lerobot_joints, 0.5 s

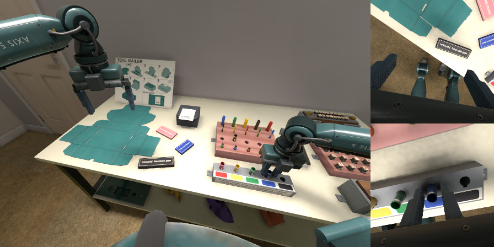R joints 96 86 -114 126 -100 75 -117, 321 -364 59, 0 0 -100, -39 -92 0, 28. L joints 108 30 -92 83 -75 99 -126, 506 139 281, 0 0 -100, 0 -100 0, 110. Torso joints 335. Base. Camera 113 -16 513, 76 -14 -64, -19 -98 0
{"right_j1.pos": 96.3, "right_j2.pos": 86.4, "right_j3.pos": -114.1, "right_j4.pos": 125.6, "right_j5.pos": -100.0, "right_j6.pos": 75.4, "right_j7.pos": -116.6, "right_grip.pos": 25, "left_j1.pos": 108.1, "left_j2.pos": 29.8, "left_j3.pos": -91.7, "left_j4.pos": 82.5, "left_j5.pos": -75.3, "left_j6.pos": 99.2, "left_j7.pos": -126.3, "left_grip.pos": 100, "t1.pos": 335.0, "forward.pos": 0.0, "left.pos": 0.0, "turn_left.pos": 0.0}

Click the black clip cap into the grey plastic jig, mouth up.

{"right_j1.pos": 100.7, "right_j2.pos": 82.0, "right_j3.pos": -112.3, "right_j4.pos": 122.2, "right_j5.pos": -94.7, "right_j6.pos": 79.6, "right_j7.pos": -116.7, "right_grip.pos": 26, "left_j1.pos": 107.8, "left_j2.pos": 29.8, "left_j3.pos": -91.9, "left_j4.pos": 82.6, "left_j5.pos": -75.5, "left_j6.pos": 98.8, "left_j7.pos": -126.3, "left_grip.pos": 100, "t1.pos": 338.2, "forward.pos": -0.1, "left.pos": 0.0, "turn_left.pos": 0.0}
